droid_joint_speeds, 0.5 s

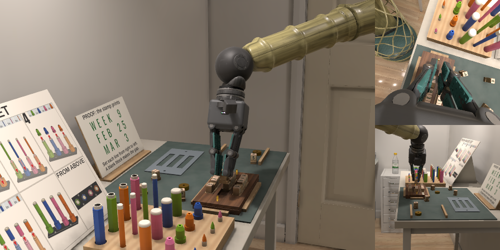R joints 101 21 75 108 -64 -59 -52, 575 158 865, -27 32 -91, 77 64 0, 14. Torso joints 558. Camera -220 688 1236, 84 -47 -27, -49 -87 -3

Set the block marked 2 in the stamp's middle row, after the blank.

[-0.02, -0.02, -0.06, 0.00, -0.05, 0.05, 0.00, 0.90, 0.000]
